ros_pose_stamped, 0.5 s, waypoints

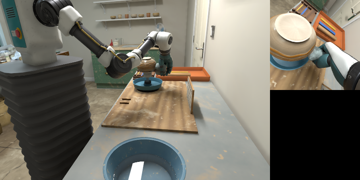R 497 -399 118, -19 -3 -98, 92 33 -19, 0, tips 17 46 121, 22 59 125, 4 55 125, -13 51 122, -28 54 109. Base. Camera -405 -890 412, 73 58 -36, 60 -80 -5
pose: {position: {x: 0.4966, y: -0.3989, z: 0.1180}, orientation: {x: -0.574, y: -0.814, z: 0.067, w: 0.067}}
gripper: {position: 0.0000}
thumb: {thumb_x: 0.0167, thumb_y: 0.0458, thumb_z: 0.1215}
index: {index_x: 0.0224, index_y: 0.0587, index_z: 0.1254}
middle: {middle_x: 0.0043, middle_y: 0.0554, middle_z: 0.1248}
ring: {ring_x: -0.0127, ring_y: 0.0514, ring_z: 0.1219}
little: {little_x: -0.0279, little_y: 0.0537, little_z: 0.1093}
base: {forward: 0.0000, left: 0.0000, turn_left: 0.000}

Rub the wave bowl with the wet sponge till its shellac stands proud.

pose: {position: {x: 0.5325, y: -0.3766, z: 0.1160}, orientation: {x: -0.490, y: -0.866, z: 0.069, w: 0.067}}
thumb: {thumb_x: 0.0182, thumb_y: 0.0667, thumb_z: 0.1108}
index: {index_x: 0.0202, index_y: 0.0413, index_z: 0.1184}
middle: {middle_x: 0.0047, middle_y: 0.0490, middle_z: 0.1212}
base: {forward: 0.0000, left: -0.0002, turn_left: 0.000}
